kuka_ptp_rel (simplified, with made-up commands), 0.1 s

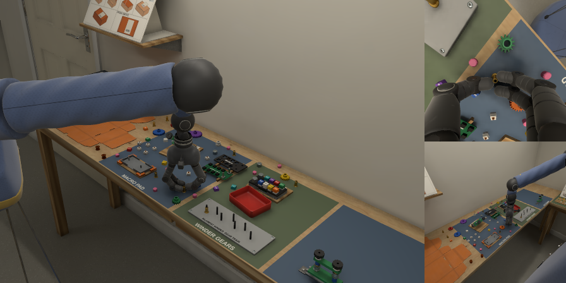R joints 104 32 -120 114 -65 2 22, 671 -132 808, 0 0 -100, -85 53 0, 2, tips 0 -14 159, 15 11 161, -15 9 160. Torso joints 643. Base. Camera 224 -1320 1699, 37 79 -49, 91 -42 1

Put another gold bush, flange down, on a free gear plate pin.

GRIP(0.0)
